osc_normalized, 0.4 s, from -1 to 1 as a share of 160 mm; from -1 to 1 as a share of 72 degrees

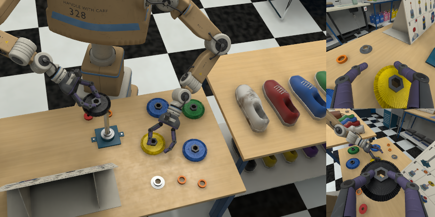R 404 64 269, 12 80 -59, 99 -15 0, 28, tips 0 -21 146, 0 23 146. L 442 326 57, 81 -30 -50, -35 -94 -1, 62, tips 0 40 146, 0 -39 146. Base. Camera 1205 317 1381, -59 1 -81, -11 99 9

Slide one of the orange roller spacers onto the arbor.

[-0.024, 0.196, -0.071, 0.002, -0.002, 0.007, 0.80, 0.000, 0.000, 0.000, 0.000, 0.000, 0.000, 0.202, 0.536, -0.012, 0.003, 0.021, 0.090, 0.01, 0.000, 0.000, 0.000, 0.000, 0.000, 0.000, 0.000, 0.000, 0.000]
